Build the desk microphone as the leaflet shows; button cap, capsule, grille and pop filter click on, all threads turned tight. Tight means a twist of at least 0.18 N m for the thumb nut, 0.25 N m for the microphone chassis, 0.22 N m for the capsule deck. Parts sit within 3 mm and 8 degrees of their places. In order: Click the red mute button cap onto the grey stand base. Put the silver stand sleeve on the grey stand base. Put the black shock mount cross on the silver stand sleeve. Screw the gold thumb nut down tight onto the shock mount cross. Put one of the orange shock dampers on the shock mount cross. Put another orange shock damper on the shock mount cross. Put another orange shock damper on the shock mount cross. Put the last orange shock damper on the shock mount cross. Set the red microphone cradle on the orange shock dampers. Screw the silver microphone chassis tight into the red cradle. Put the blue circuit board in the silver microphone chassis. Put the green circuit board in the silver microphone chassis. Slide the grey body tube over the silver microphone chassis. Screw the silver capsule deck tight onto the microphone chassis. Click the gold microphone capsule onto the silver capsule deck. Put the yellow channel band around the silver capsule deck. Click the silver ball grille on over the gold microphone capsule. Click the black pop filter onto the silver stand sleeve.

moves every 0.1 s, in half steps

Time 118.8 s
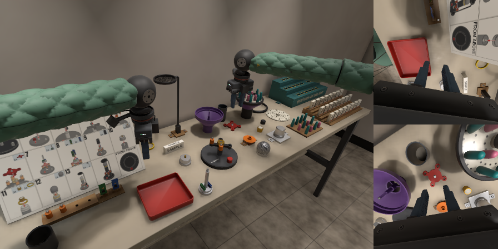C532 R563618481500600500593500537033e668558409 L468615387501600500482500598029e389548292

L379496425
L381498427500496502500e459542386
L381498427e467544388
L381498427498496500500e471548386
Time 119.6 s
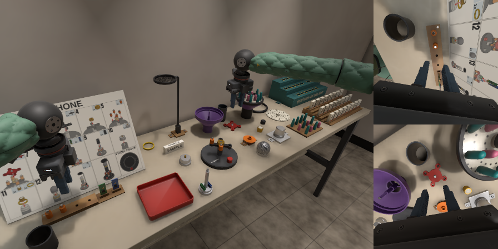C532 R562618481500600500593500537033e668558410 L418622356501600501477500597029e376570239

L454564471498498502500
L481548489
L498522496
hold
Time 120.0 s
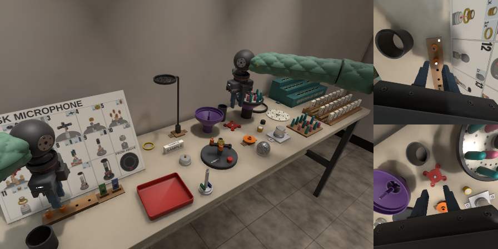C532 R562618482500600500593500537033e668558410 L414631354500600500476500597029e376575233

hold
hold
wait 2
L502496500
hold
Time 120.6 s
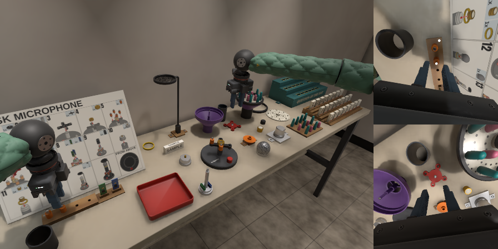C532 R562618481500600500593500537033e667558410 L414631354500600500476500597029e376575233

L506496502
hold
hold
hold
L500502500
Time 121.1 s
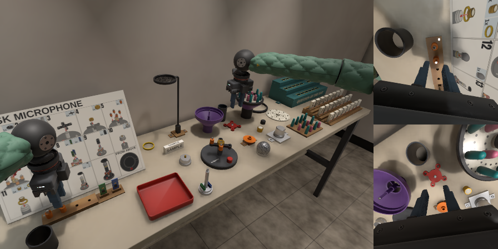C532 R562618481500600500593500537033e668558410 L414631354500600500476500597029e375575234

L500508500
L502522500
L502534498
L502538498
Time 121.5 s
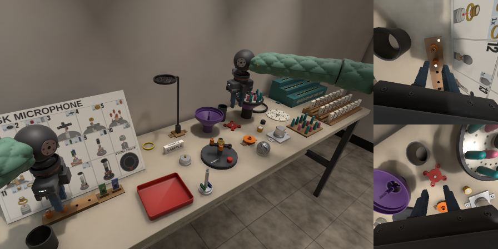C532 R562618481500600500593500537033e668558410 L414635355500600500476500597029e375576234

L502530498
L502516500
hold
hold
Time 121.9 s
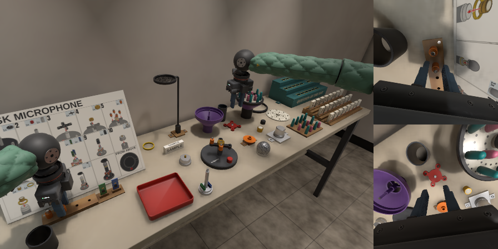C532 R562618481500600500593500537033e668558410 L414641355500600500476500597029e375577234

L502496498500500500471
L502496498
hold
hold
hold
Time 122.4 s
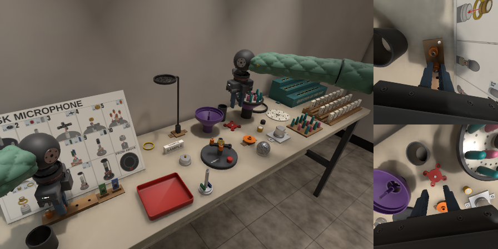C532 R562618481500600500593500537033e668558410 L414641354500600500476500597014e375577234

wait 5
L502496498
hold
hold
L502486498
L504470500
L512440503
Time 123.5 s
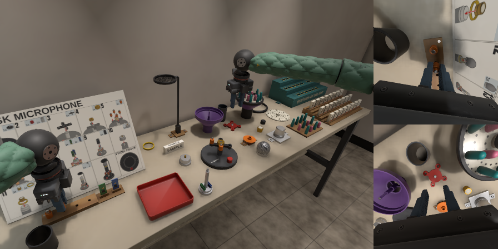C532 R562618481500600500593500537033e668558410 L414637355500600500476500597014e375577234

L527412510500504500500e502464534
L562396528500512502500
L595396544500516502500
L618422557500520502500
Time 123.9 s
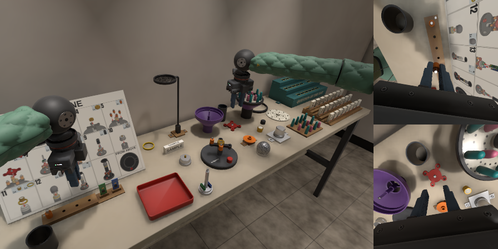C532 R563618481500600500593500537033e668558410 L429616362499600500485500599014e376567245

L624452561500522500500e520432627
L628476560500522500500e528436633
L626488558500522500500e534446634
L630498560500522502500e543452642
